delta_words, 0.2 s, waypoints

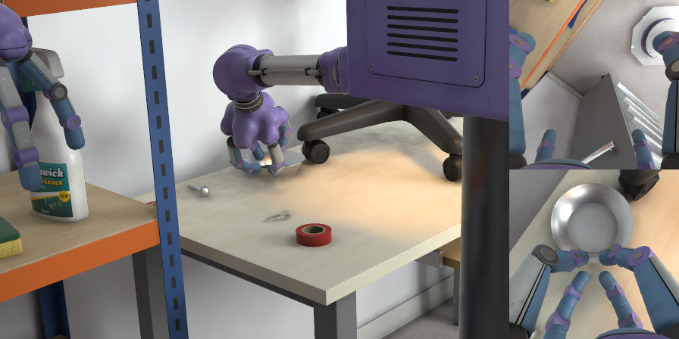R -3 478 1628, 15 82 55, 54 40 -74, 28, tips 0 -24 179, 23 0 179, 0 23 179, -23 0 179. L -317 235 875, 0 100 0, 76 0 65, 195, tips 0 110 179, 110 0 179, 0 -110 179, -110 0 179. Camera 528, -2 29 96, 100 6 0

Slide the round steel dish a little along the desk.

R down 18 away 12 tipleft 1 close 1t500501500i500500500m500500500r500500500 L right 0
